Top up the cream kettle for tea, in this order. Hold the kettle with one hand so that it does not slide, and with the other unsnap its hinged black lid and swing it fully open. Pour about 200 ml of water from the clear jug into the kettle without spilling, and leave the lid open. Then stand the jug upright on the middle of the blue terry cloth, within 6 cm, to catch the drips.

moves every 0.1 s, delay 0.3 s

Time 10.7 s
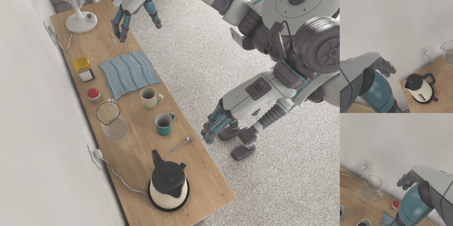C559 R471629413499600499411499454119t521486652i530630654m506630655e494631526 L535621317500600500589500545119t521514652i530370654m506370654e669589301

hold
R495505495500501500500
R488513487500504500500
R480522478500506500500
R474528471500508500500
R471531467500509500500
R469532465500510500500e489502470
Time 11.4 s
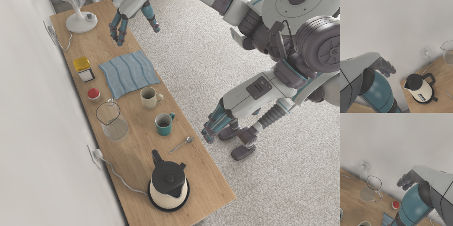C559 R468632410500600499409499458119t521486652i530630654m506630655e493632524 L535621317500600500589500545119t521514652i530370654m506370654e669588301

R469533465500510501500e489504468
R469534465500510501500e489506467
R469535465500510501500
R468534465500510501500
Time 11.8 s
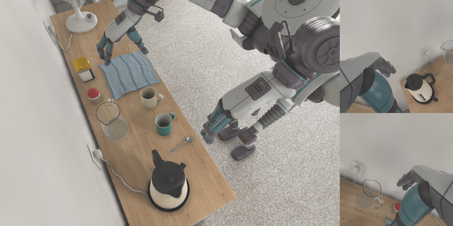C559 R456645396501600500405501470119t521486652i530630654m506630655e488634513 L535621317500600500589500545119t521514652i530370654m506370654e669588301

R469534465500510501500
R470534467500510501500
R474535471500508501500
R480536477500506502500
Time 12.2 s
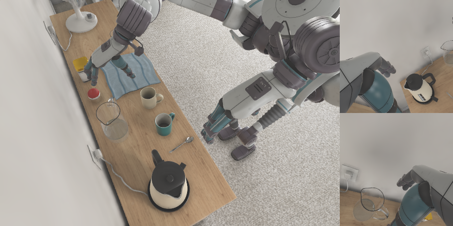C559 R442659382501600500401501484119t521486652i530630654m506630655e483637498 L535621317500600500589500545119t521514652i530370654m506370654e669588301

R487534485499504502500
R493530493499503501500
R497520498
R499509500
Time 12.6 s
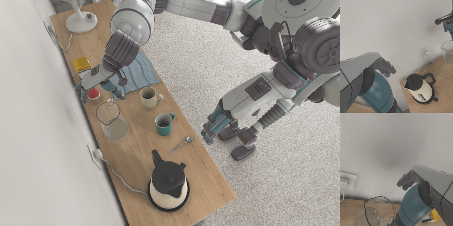C559 R433674370501600501400501495119t521486652i530630654m506630655e481642484 L535621317500600500589500545119t521514652i530370654m506370654e669588301

hold
R501500500
hold
R500504500
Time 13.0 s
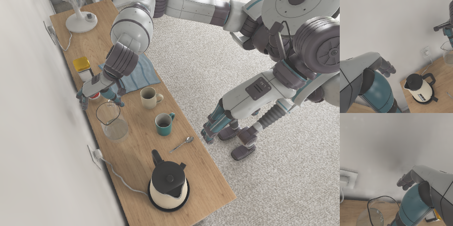C559 R431681369500600500400500497119t521486652i530630654m506630655e479646482 L535621317500600500589500545119t521514652i530370654m506370654e669588301

R500511500 L500500500
R501517500
R501521500500499500500
R500522500
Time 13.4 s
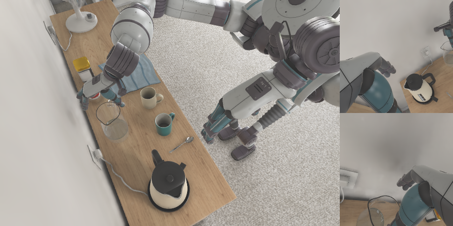C559 R431682369500600500400500497119t521486652i530630654m506630655e479646483 L535621317500600500589500545119t521514652i530370654m506370654e669588301

R500522501
R500520501
R500519500
R500516500
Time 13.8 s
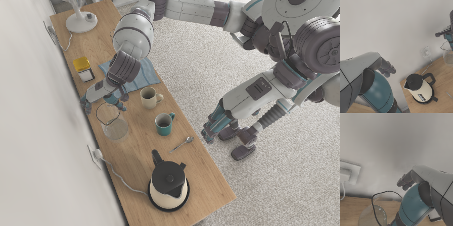C559 R432690369500600500400500496119t521486652i530630654m506630655e479650484 L535621317500600500589500545119t521514652i530370654m506370654e669588301

R500513500
R500508500
hold
hold
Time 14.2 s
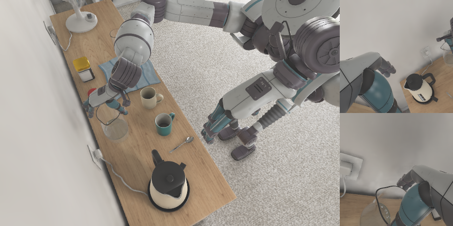C559 R432698369500600500400500496119t521486652i530630654m506630655e478654484 L535621317500600500589500545119t521514652i530370654m506370654e669588301

hold
Ri500497501m500496500
Ri500495501m500495500
Rm500495500
Ri500495500m500495500
Ri500496500m500495500
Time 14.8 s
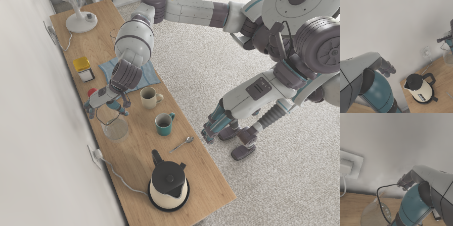C559 R432699369500600500400500496119t521485652i530628654m506628654e478655484 L535621317500600500589500545119t521514652i530370654m506370654e669588301

Ri500496500m500495500
Ri500495500m500495500
Ri500496500m500495500
Ri500496500m500495500
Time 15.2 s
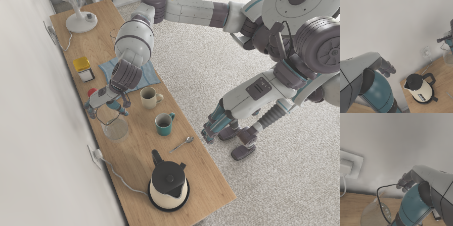C559 R432699369500600500400500496116t521485652i530621655m506622654e478655484 L535621317500600500589500545119t521514652i530370654m506370654e669588301

Ri500496500m500495500
Ri500496500m500495500
Ri500496500m500495500
Ri500496500m500495500
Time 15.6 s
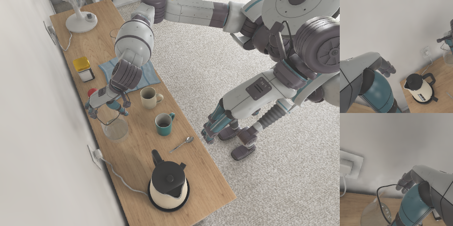C559 R432699369500600500400500496110t521485652i530616655m506616654e478655484 L535621317500600500589500545119t521514652i530370654m506370654e669588301

Ri500496500m500495500
Ri500496500m500495500
Rt500502501i500499500m499500500
Rt500516504i500492500m500496499
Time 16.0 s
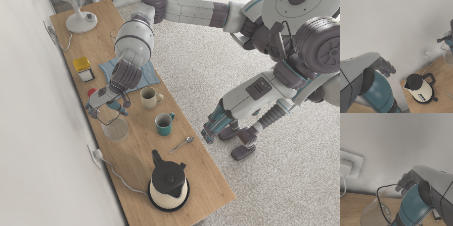C559 R432699369500600500400500496105t522485652i530611655m506610654e478655484 L535621317500600500589500545119t521514652i530370654m506370654e669588301

Rt500530506i500483500m500492499
Rt500538505i500477499m501488499
Rt500534504
Rt500535504i499473498m500484498
Rm500483498
Rt500531504i499472498
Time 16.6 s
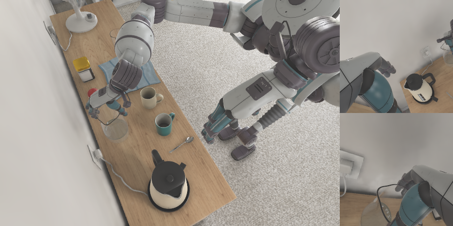C559 R432699369500600500400500496098t522491653i530610655m506609654e478655484 L535621317500600500589500545119t521514652i530370654m506370654e669588301

hold
hold
R499499500
R499495501500499500500
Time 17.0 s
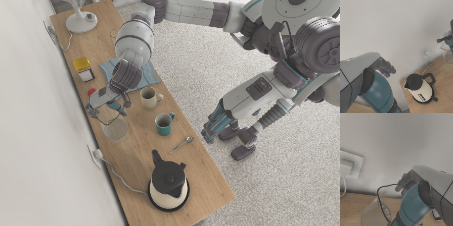C559 R432699369500600500400500496097t521493654i530610655m505609655e478655484 L535621317500600500589500545119t521514652i530370654m506370654e669588301

R501491504500496500500
R503488507500492500500
R506486513499487500500
R508487519499482500500
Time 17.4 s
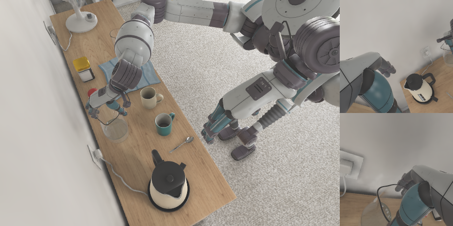C559 R432699369500600500400500495099t521491653i530610655m505609655e478655485 L535621317500600500589500545119t521514652i530370654m506370654e669588301

R509486522499478500500e505501539
R509490521500476500500e506502538
R507493517500477500500e506505533
R505496512499478499500e505506525
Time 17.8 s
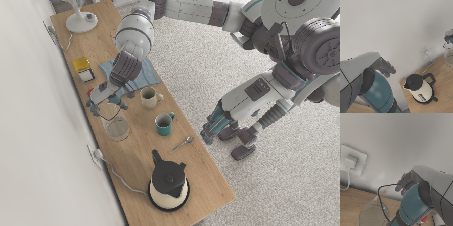C559 R433696374500600500403500478099t521491653i530611655m506610655e479655494 L535621316500600500589500545119t521514652i530370654m506370654e669589301

R504497506499482499500e504505518
R502500503499487499500e502505510
R502503501500492500500
R500504500500496500500
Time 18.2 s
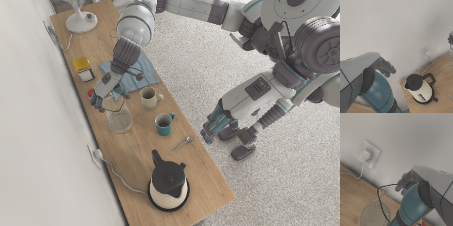C559 R436695381500600500415500447099t521491653i530611655m505610655e481657508 L535621317500600500589500545119t521514652i530370654m506370654e669589301

R501503500
R501502500
R501502501500499500500
hold
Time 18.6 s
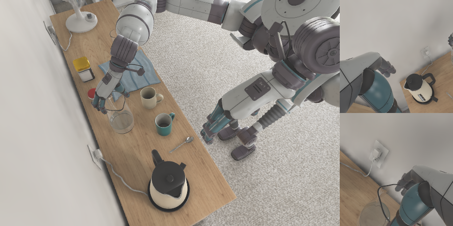C559 R436698382500600500423500436099t521491653i530611655m505610655e482660511 L535621317500600500589500545119t521514652i530370654m506370654e669589301

R499502501
hold
R500496500
hold
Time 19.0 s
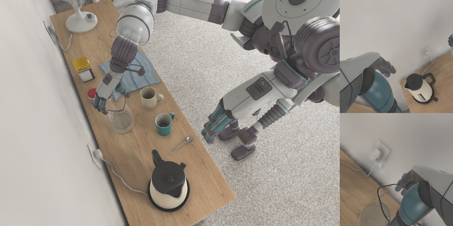C559 R437698382500600500424500435099t522491653i530611655m505610655e482660511 L535621317500600500589500545119t521514652i530370654m506370654e669589301

Rt500533504m501483497
hold
hold
R501495500
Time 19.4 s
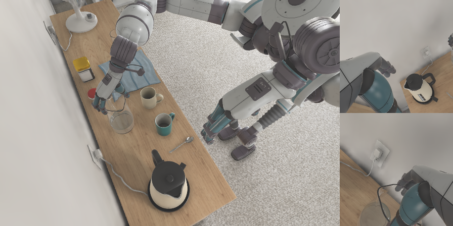C559 R437698382500600500424500435099t522491653i530611655m506610655e482660511 L535621317500600500589500545119t521514652i530370654m506370654e669589301

hold
hold
hold
R501499500t500520503i499481499m501489498
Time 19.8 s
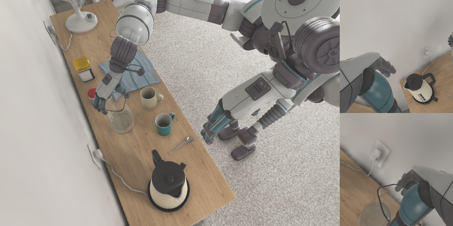C559 R437698382500600500424500435096t522493654i530611655m506610655e482660511 L535621317500600500589500545119t521514652i530370654m506370654e669589301

Rt500504501i500496500m500497500
Rt500499500i500501500m500501500
hold
Ri500501500m500501500
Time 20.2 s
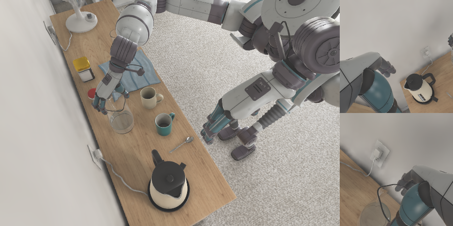C559 R437698382500600500424500435097t522493654i530611655m506609655e482660511 L535621317500600500589500545119t521514652i530370654m506370654e669589301

Rt499502500m500501500
Rt499500500i500503500m500504500
Rt499498499i499510500m500510500
Rt499496499i499514500m500516500
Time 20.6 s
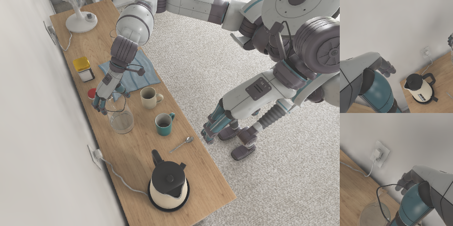C559 R437698382500600500424500435103t523489653i531613655m506612655e482660511 L535621317500600500589500545119t521514652i530370654m506370654e669589301

Rt499496499i499509500m500515499
Rt500498499i500506499
Ri500503499
hold
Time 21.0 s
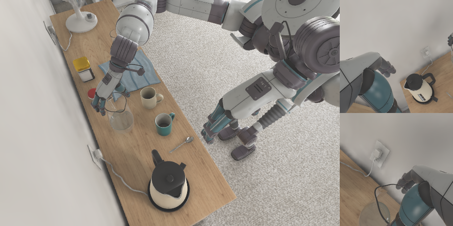C559 R437698382500600500424500435114t522488652i530623655m506621655e482660511 L535621317500600500589500545119t521514652i530370654m506370654e669589301

R500502501t500501501
R500500501
R500493500t500502501
R499483499
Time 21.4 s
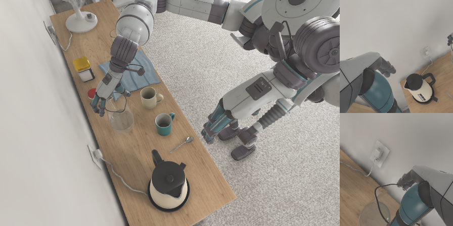C559 R437698382500600500424500435119t522485651i530629654m506630654e482660511 L535621317500600500589500545119t521514652i530370654m506370654e669589301

R500476500t500499500
R500474500
R500476500
R500482500
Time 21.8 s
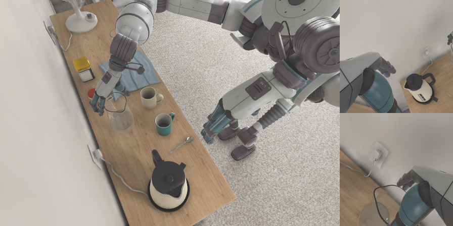C559 R437695382500600500424500435119t522487652i530630653m506630654e482659511 L535621317500600500589500545119t521514652i530370654m506370654e669589301

R499490500
R499497500
R500500500
hold
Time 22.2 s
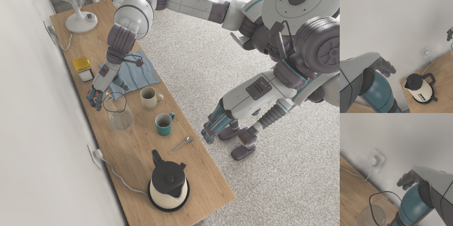C559 R437686382500600500424500435119t522486652i530630653m506630654e482656509 L535621317500600500589500545119t521514652i530370654m506370654e669589301

Li500499500
Lt500506498i500493497m500496498
Lt498515493i500482490m500489493
Lt503526484i500475483m500477485
Lt505525481i500475481m500476482
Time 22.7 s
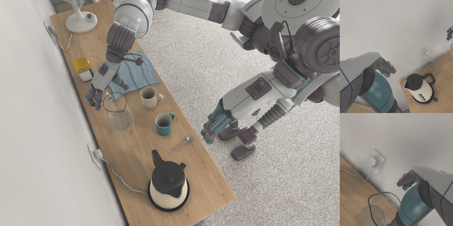C559 R437685382500600500424500435119t522486652i530630653m506630654e482655509 L535621317500600500589500545119t521514652i530370654m506370654e669589301

Lt502516486i500485485m500485487
Lt500507492i500492491m500491491
Lt497503496i500496495m500495495
Lt498501498
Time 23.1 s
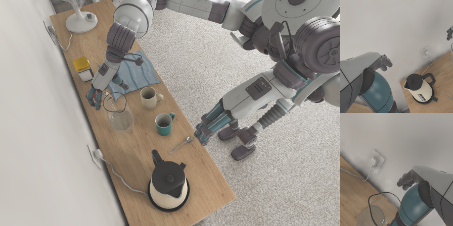C559 R437685382500600500424500435119t522486652i530630653m506630654e482655509 L535621317500600500589500545119t525540636i530346637m506346638e669589301

R501497498t500504501i500494501m500497500 L500503499501499501500t498497501i500505504m500503503
R504489493t500508501i500490501m500494500 L500510496503497504500t499495504m500505505
R507479486t500511501i500488501m500491500 L500519492505495507500t500495504m500505505
R511470480t500512501i500489500m500489500e499480481 L501528489508493510500t500497502i500502501m500501500
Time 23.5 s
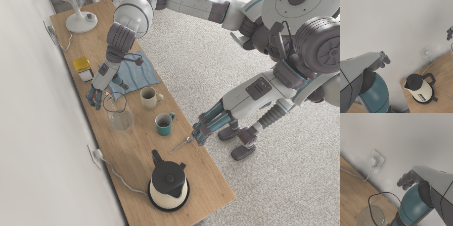C559 R437685382500600500424500435119t522486652i530630653m506630654e482655509 L535621317500600500589500545119t522544630i530340631m506340632e669589301

R514468475t500510501i500490500m500489500e499478477 L501533487510492511500t500499500i500499500m500501500
R517470472500501500500i500489500m500489500 L500536486510491513500t500499500i500501500m500501500
R520477469500502500500i500489500m500489500 L499536486510490514500t500495504i500504503m500503502
R523487466500503500500t500500498i500489500m500489500 L500539487511490513500t500490506i500508504m500505502
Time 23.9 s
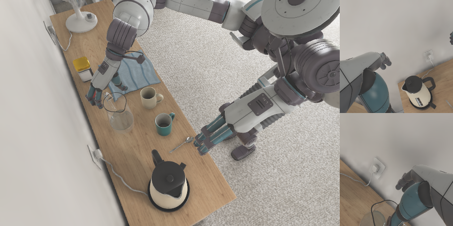C559 R440675376500600500424500435100t522497653i530615655m506619654e481651504 L535630314489599509585505553119t522539634i530346636m506345636e674595297

R527493463500504500500t500504499i500495500m500489500 L500538487511490513500t500490507i500507504m500504502
R530497461500504500500t500508499i500495500m500495500 L500539487511490513500t500503498i500497498m500498500
R531499461500504501500t500510500m500495500 L500539488510490513500i500494497
R531500461500504501500t500511500m500497500 L500539488510490513500
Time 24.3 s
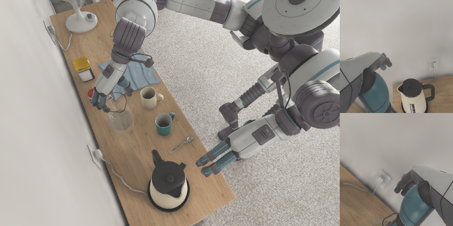C559 R449667363500600500422500438081t522503654i530602655m506606654e481644492 L534645309469593520575511565119t522533638i530351639m506349638e682610288

R531501461500504500500t500504500i500496500e504489461 L500538489510490514500
R530500461500504500500t500499500i500499500m499500500e506488460 L499539488511490514500
R531500461500504500500t499500500m500499500e507490459 L499539488511490513500
R531499461500504500500t500503500i500499500e509490458 L499539489511490513500
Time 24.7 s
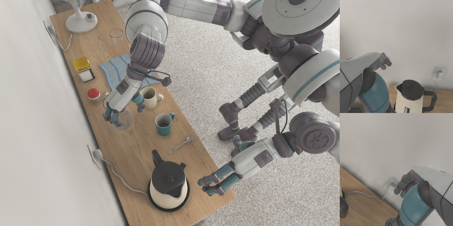C559 R462667347500600500418500443064t522514653i530598655m506600654e481640477 L533660304449581528562513577119t521538635i530347636m506346638e688632280

R531500461500504500500t500515499i500492499m500495499 L499539490510490513500
R530500461500504501500t500502500i500501500m500499500 L500540489510490513500
R530500461500504501500t499500500 L499540488510490513500e505583509
R530501462500504500500t500495500 L498540489511490513500e505579514
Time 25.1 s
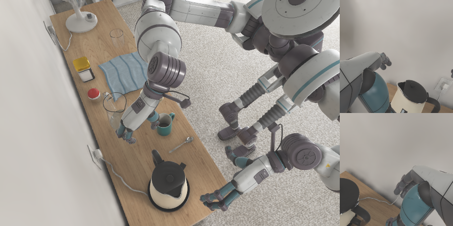C559 R475667330500600500415500448062t521515653i530597655m506599654e484635459 L532675299430565530548511587119t521538635i530346636m506346637e691662275

R528503464500503500500m500501500 L496539491510491513500e500574519
R524506468499502501500 L491538495508492511500
R520510472499502501500 L485535498506494508500
R515514476 L477533503504496505500
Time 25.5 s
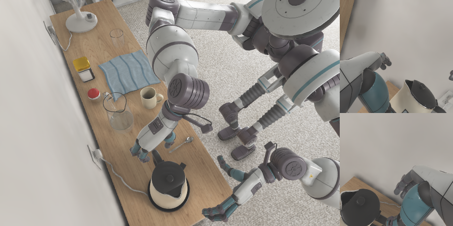C559 R488667314501600501412501453059t521518653i530598655m506597654e490632441 L530691294416546528534505594119t521538635i530346636m506346637e693696278

R511516480 L471532506
R508515484 L468529508501499501500
R505511489 L470526508e468534509
R503506494 L474522508
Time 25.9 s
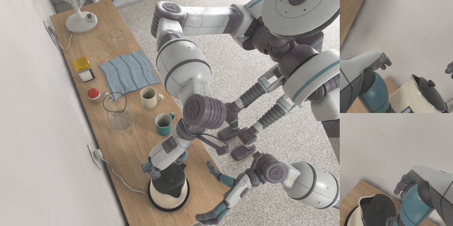C559 R495672302500600500411500455060t521517653i530598655m506598654e495633428 L523705294409535524526500597119t521538635i530346636m506346637e687722285

L481516506
L490508503
hold
L501500500
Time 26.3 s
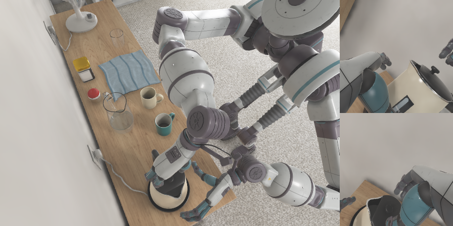C559 R497676298500600500411500455060t521517653i530598655m506598654e497635423 L511715297409534524526500597119t521538635i530346636m506346637e674737288

hold
L500500500
Rt500501500i500499500 Lt500500501m500501501
R500503500t500505500i500496500m500496500 L496501500t500497505i500504504m500504504
